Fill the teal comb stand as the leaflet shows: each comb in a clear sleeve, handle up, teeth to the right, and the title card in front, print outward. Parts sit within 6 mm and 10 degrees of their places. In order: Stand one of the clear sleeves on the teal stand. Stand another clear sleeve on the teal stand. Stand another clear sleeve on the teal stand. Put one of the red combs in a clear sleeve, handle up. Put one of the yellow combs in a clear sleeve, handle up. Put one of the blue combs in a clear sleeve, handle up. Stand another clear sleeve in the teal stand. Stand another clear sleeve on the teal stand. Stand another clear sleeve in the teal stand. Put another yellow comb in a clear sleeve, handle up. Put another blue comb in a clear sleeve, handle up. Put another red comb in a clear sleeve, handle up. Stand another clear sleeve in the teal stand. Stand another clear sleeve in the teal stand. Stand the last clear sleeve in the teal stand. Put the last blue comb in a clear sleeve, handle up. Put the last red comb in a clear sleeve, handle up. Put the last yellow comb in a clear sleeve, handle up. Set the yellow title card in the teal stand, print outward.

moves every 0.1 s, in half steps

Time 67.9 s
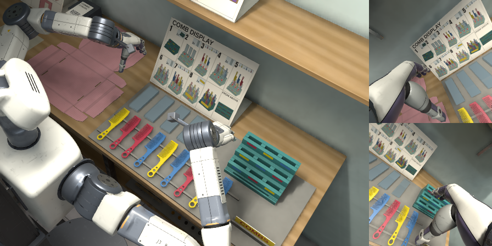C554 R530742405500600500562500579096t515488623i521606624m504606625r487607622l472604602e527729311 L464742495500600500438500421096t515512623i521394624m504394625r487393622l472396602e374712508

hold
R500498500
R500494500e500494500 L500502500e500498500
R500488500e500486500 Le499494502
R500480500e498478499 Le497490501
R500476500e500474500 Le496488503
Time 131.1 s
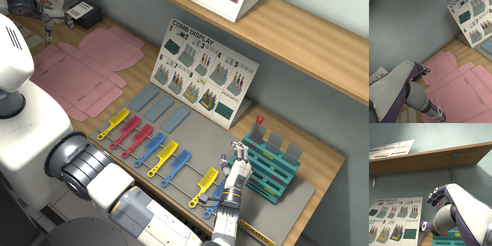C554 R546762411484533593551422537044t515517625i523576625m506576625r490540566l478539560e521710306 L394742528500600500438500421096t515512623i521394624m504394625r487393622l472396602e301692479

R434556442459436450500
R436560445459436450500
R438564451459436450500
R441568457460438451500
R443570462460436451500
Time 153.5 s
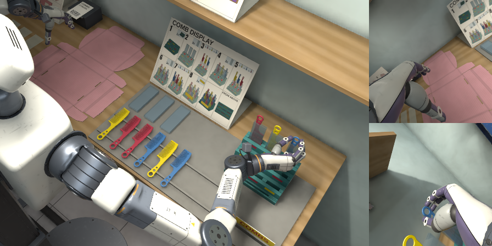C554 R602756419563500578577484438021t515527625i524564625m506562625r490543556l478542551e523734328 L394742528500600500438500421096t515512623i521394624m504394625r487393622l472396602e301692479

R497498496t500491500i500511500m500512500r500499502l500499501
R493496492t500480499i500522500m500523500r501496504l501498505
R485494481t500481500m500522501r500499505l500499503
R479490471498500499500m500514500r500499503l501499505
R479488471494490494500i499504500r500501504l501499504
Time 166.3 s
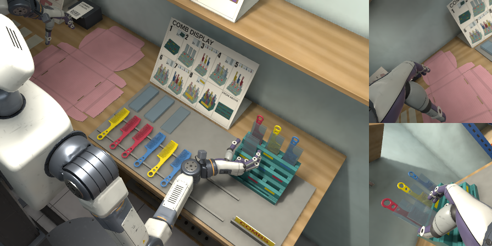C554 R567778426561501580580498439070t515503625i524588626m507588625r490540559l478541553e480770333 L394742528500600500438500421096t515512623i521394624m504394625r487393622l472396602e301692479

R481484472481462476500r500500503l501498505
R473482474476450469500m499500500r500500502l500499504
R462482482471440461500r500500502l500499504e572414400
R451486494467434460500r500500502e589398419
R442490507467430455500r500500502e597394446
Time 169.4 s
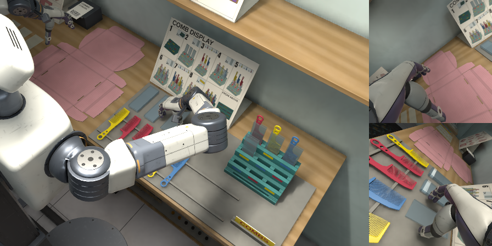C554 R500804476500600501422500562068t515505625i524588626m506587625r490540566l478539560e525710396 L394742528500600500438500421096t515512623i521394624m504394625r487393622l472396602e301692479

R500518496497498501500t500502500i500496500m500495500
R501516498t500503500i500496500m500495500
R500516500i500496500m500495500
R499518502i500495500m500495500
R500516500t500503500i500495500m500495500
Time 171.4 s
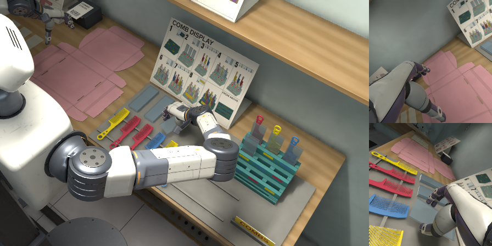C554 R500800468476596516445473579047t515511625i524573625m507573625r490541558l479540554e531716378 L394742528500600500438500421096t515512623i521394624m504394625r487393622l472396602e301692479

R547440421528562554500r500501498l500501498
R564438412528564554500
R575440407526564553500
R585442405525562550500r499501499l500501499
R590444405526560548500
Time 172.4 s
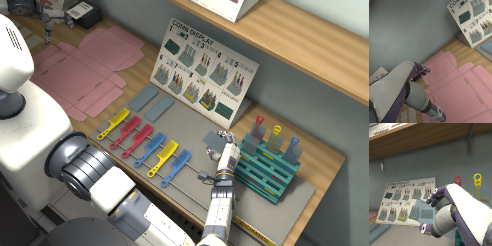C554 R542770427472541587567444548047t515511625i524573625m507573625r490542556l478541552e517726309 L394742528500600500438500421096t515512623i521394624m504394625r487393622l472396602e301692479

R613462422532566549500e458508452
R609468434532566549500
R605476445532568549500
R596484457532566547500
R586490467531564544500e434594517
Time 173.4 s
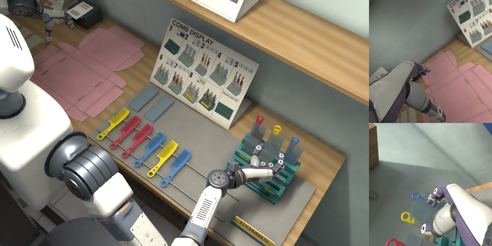C554 R584763414552501586585512449047t515511625i524573625m507573625r490542556l478541552e499751314 L394742528500600500438500421096t515512623i521394624m504394625r487393622l472396602e301692479

R520516522515530522500
R509512516509518514500
R505508512506510510500
hold
hold
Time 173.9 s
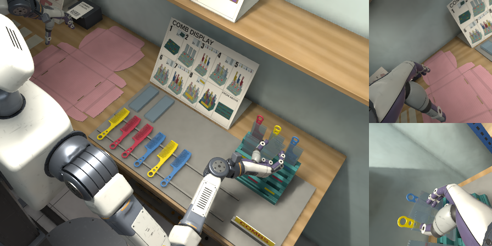C554 R586766417561501579577523440047t515511625i524573625m507573625r490542556l478541552e499757324 L394742528500600500438500421096t515512623i521394624m504394625r487393622l472396602e301692479

R500500500500502500500
hold
hold
hold
R502500496501500498500
R502504492505500496500
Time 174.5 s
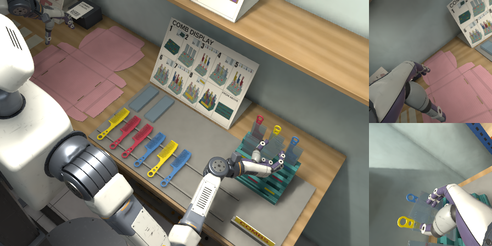C554 R586765417562501578576523440047t515511625i524573625m507573625r490542556l478541552e499758324 L394742528500600500438500421096t515512623i521394624m504394625r487393622l472396602e301692479

R502508492
R502510496
R501512498
R503512499
R504512497
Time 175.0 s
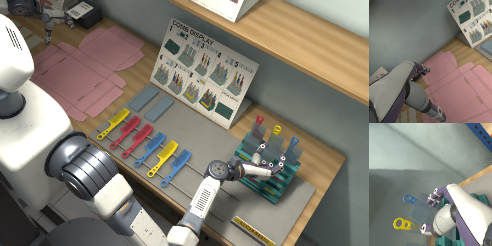C554 R587768416562498578577523440047t515511625i524573625m507573625r490542556l478541552e497759324 L394742528500600500438500421096t515512623i521394624m504394625r487393622l472396602e301692479

R506510497
R506510494
R508508493
R508508493
R505508496
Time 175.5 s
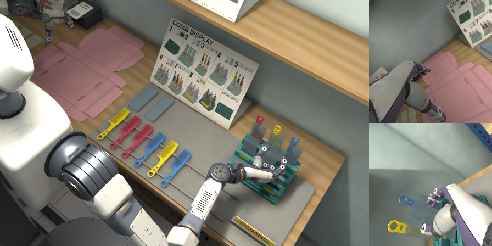C554 R588770415562498578577523440047t515511625i524573625m507573625r490542556l478541552e497759324 L394742528500600500438500421096t515512623i521394624m504394625r487393622l472396602e301692479

R500510500497500496500
R496510503495500493500
R495510504495500493500
R493508505495500493500
R492508507495500493500
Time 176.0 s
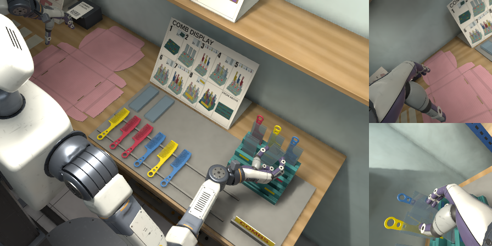C554 R587772415562498579578518439047t516511625i523573625m506572625r490542556l478541552e496760326 L394742528500600500438500421096t515512623i521394624m504394625r487393622l472396602e301692479

R492508507493500492500
R493510505493500492500
R493510505495500493500
R493508505495500493500
R494508506495500493500
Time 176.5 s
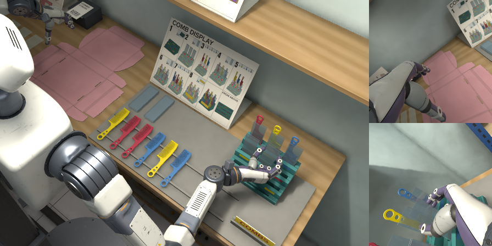C554 R586774417562498579578510439047t516511625i523573625m506572625r490542556l478541552e494762327 L394742528500600500438500421096t515512623i521394624m504394625r487393622l472396602e301692479

R494508506495500493500
R493508505495500493500
R493510505494500494500
R493510505494500494500
R495510504496500495500
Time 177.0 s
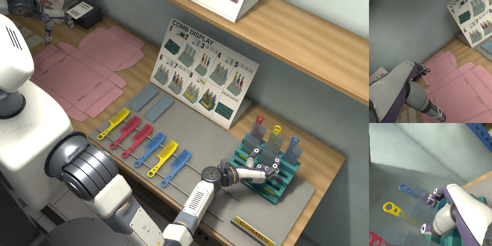C554 R584777418562498579579502438047t515511625i523572625m507573625r490542556l478541552e494763329 L394742528500600500438500421096t515512623i521394624m504394625r487393622l472396602e301692479

R497512501
R500514500
R500514500
R500510500
hold
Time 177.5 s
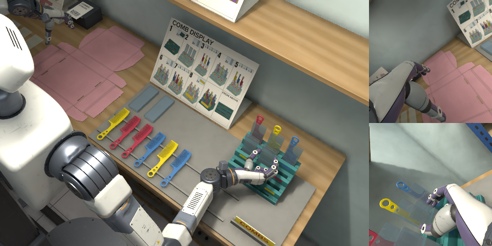C554 R584779418562498579579501438047t515511625i524572625m507573625r490542556l478541552e493763330 L394742528500600500438500421096t515512623i521394624m504394625r487393622l472396602e301692479

hold
R500504500t499511499i500495499m499495499r500501499
Rt500504500i500498500m500498500r500501500
R499504497t500499500i500501500m500501500r500499500
R497502494t500497500i499503500m500503500r500499500
R486498483t500495500i499505500m500505500
R479492475499500497500t500490500i500515500m500515500r500499504l500499501
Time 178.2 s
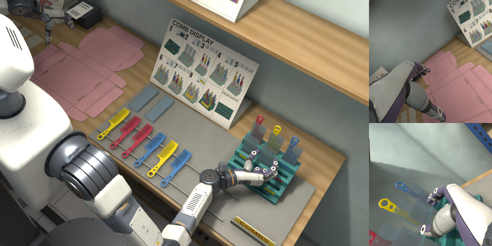C554 R583780417562498579579501438053t515508625i523576626m507576625r490542556l478541551e492763328 L394742528500600500438500421096t515512623i521394624m504394625r487393622l472396602e301692479

R475486471493494492500t500495500i500513500m500513500l501498505
R474482472485486481500t500500499m500508500r500499507e509470446
R465478477475474471500t500503500
R449476481466466461500r500500504l500500502
R429476496459458458500r500500502l500500502
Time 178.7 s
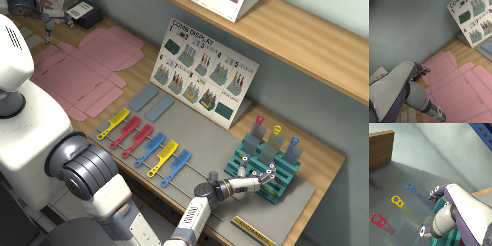C554 R574775411549501587585478452069t515504625i523589626m507588626r490540564l479539557e494755314 L394742528500600500438500421096t515512623i521394624m504394625r487393622l472396602e301692479

R414478512454454455500t500501500r500500502
R400486534450450453500l500500502
R391492555451448453500e544438474
R386500572450448457500
R385504583451448460500
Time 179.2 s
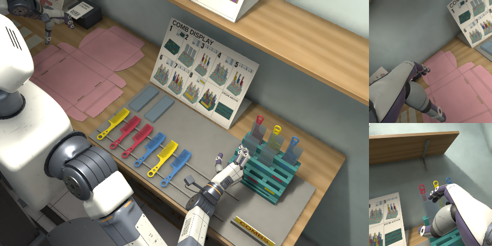C554 R548773421516527595577437505068t515505625i523589626m507588626r490540566l478539559e503741305 L394742528500600500438500421096t515512623i521394624m504394625r487393622l472396602e301692479

R385510590452448463500l501500500
R387514596454448464500
R392518599456448467500
R396520603458448468500
R398524609460446469500
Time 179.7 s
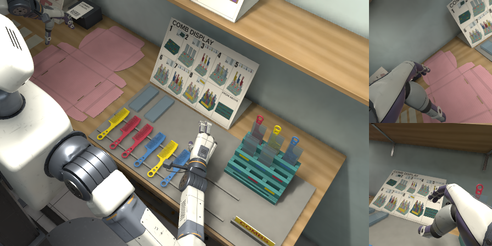C554 R520779443491561579543431558068t515505625i523589626m507588626r490540566l479539559e508743313 L394742528500600500438500421096t515512623i521394624m504394625r487393622l472396602e301692480

R398526613459444471500e521546604
R401530612459442471500e531534628
R401534615458438468500
R409538614459434466500
R417542612460432465500
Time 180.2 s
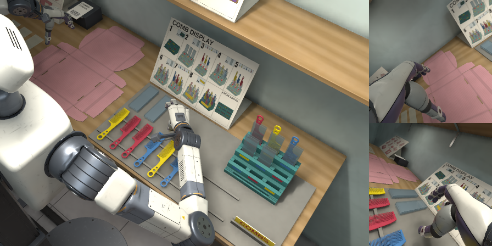C554 R496789468479587545489453587068t515505625i523589626m507588626r490540566l479539559e515750345 L394742528500600500438500421096t515512623i521394624m504394625r487393622l472396602e301692480

R429542598462432466500
R439544588463432467500
R457540568469438469500
R472534548474446472500
R487526529481456476500
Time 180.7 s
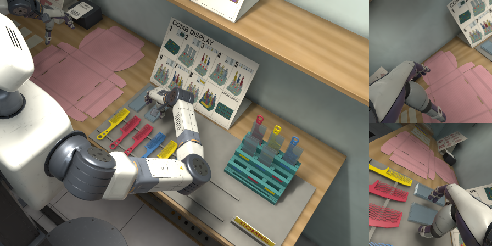C554 R483800486491599509435488575068t515505625i523589626m507588626r490540566l479539559e513744385 L394742528500600500438500421096t515512623i521394624m504394625r487393622l472396602e301692480

R495520518485466481500
R500514509491478488500
R500508504495486493500
R501504503497494496500
hold
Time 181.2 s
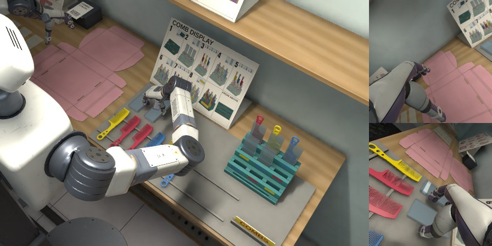C554 R483803488500600500422500562068t515505625i523589626m507588626r490540566l479539559e509741396 L394742528500600500438500421096t515512623i521394624m504394625r487393622l472396602e301692479

hold
hold
R500510500t500504500i500496500m500495500
R499520502
R499526502502502501500t500504500i500496500m500495500
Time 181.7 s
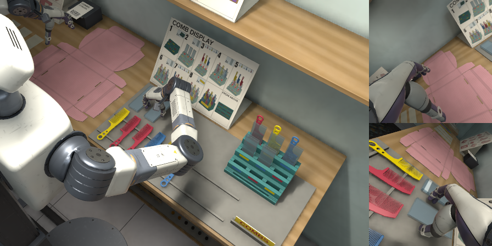C554 R483806488500600500422500562061t515509625i523585626m507584626r490540566l479539559e508742397 L394742528500600500438500421096t515512623i521394624m504394625r487393622l472396602e301692479

R499522502t500504500i500496500m500495500
R500514500t500504500i500496500m500495500
Rt499504500i500496500m500495500
Rt499504500i500496500m500494500
Rt500504500i500495500m500494500
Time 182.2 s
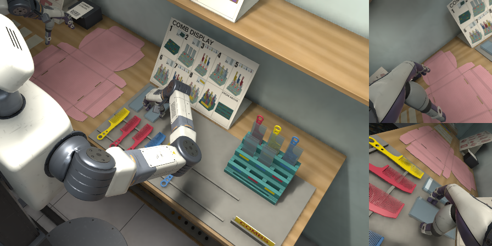C554 R483808489500600500422500563050t515513625i523579626m507577626r490540566l479539559e507743396 L394742528500600500438500421096t515512623i521394624m504394625r487393622l472396602e301692479

Rt500499500i500495500m500499500
Ri500495500
Rt500501500i500499500m500498499
Rt500507500i500499500m500496499r500500499
R500492500t501513498i500497499m500494498r500500497l500500498
R501482498t501515498i500494499m499493498
